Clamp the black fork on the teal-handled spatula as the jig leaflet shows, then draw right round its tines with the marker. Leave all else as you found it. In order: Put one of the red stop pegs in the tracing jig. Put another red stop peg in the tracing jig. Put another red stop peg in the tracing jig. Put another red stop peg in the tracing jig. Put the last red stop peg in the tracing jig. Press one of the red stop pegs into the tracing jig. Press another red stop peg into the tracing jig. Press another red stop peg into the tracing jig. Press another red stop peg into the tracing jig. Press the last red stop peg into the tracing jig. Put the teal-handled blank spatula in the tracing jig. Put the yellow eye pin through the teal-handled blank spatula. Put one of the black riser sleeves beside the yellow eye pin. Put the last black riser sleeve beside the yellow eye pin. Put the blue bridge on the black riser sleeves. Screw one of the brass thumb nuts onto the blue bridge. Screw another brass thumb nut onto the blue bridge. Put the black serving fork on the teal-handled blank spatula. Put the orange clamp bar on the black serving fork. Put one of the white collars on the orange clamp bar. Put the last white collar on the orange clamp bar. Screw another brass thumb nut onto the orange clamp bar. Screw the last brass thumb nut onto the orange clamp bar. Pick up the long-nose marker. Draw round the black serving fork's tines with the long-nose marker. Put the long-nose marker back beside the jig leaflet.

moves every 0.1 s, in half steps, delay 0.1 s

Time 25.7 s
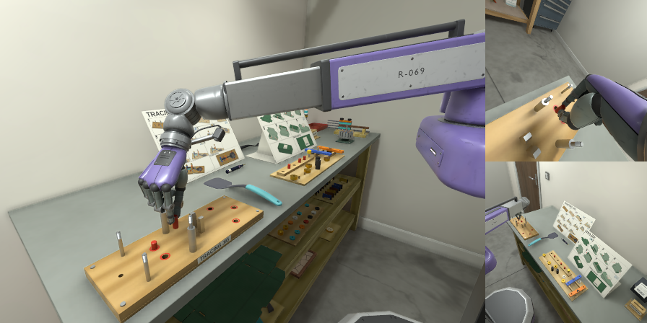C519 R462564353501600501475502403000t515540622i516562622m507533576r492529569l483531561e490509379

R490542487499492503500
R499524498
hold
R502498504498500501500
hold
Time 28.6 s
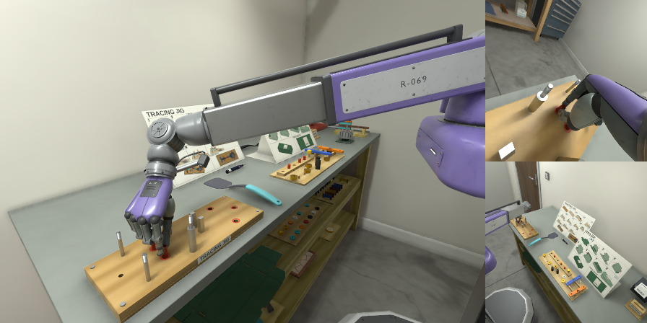C519 R459576348505600496482497402000t516540621i516563622m507533576r492529569l483531561e482521377

R503508501t500505499
R503510501
R503510501
hold
hold
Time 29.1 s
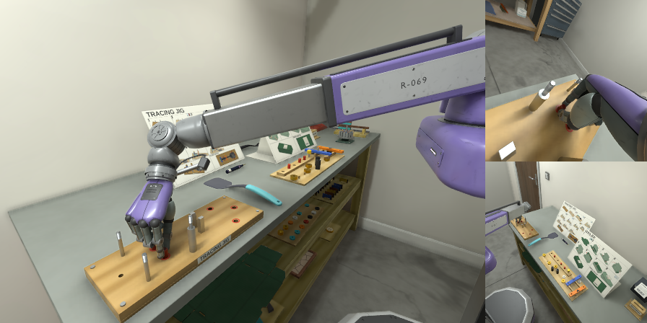C519 R459578348505600496482497402000t515540622i516563622m507533576r492529569l483531561e482523377

hold
R501500502
Rt501503499i500496499r500500499
Rt500501500i500499500
R503498501t500499500i500501500r499500500
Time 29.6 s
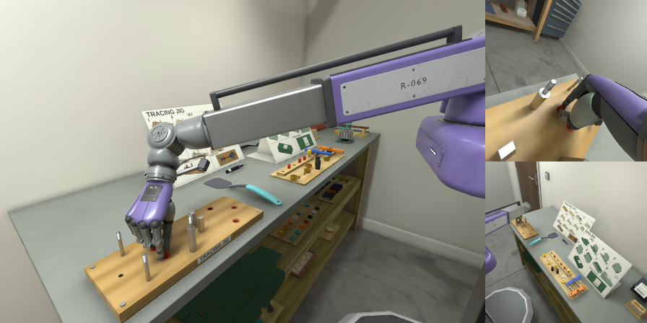C519 R458579348505600497482498402000t516540622i516563622m507533576r492529569l483531561e482523377

R503496501r499500500
Rt500499500r500500499
Rt500499500i500501500r500500499
Rt500497500i500503500
Ri500503500
Rt500496500m500501503r500500502l500500502
Rt500493500i500502500r500501503
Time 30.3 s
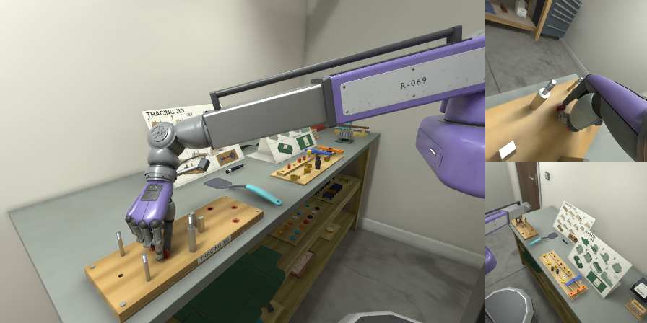C519 R459579349505600497482498402000t515536622i516567623m507533576r492529569l483530561e482523377

Rm499502508r499502505l500500502
R502494499t500495500i499500500m499502507r499502505l500500502
R502482499m499502507r500501503l500501502
R503468503500502500500i500498500m500501504r500500504l500502507
R509448509500510500500r500500503
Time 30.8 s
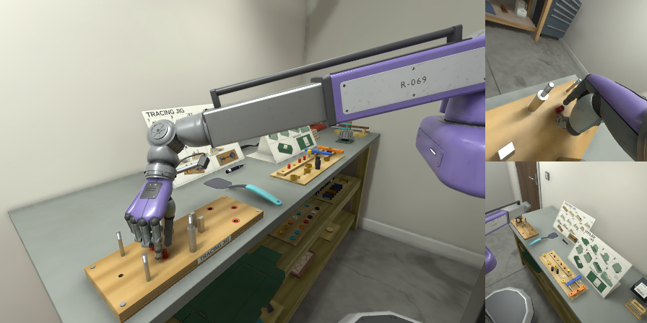C519 R459576348505600497482498402008t515530622i515568623m506536585r491531575l482531565e482522377

R519432518500518500500
R540432541501524502500i500499500
R558442566501528502500
R571458587501532502500
R576478598502532499500
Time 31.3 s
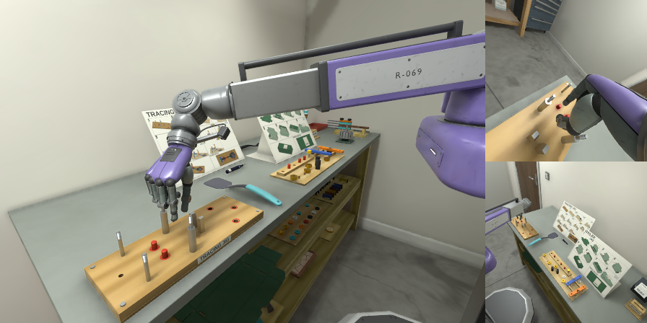C519 R468561359503600496462498407007t515529622i515566623m506536587r491531578l482532570e495508384

R577490604502532499500
R574498607503534501500
R567502608503534501500
R565502611502532499500
R562502615502532499500
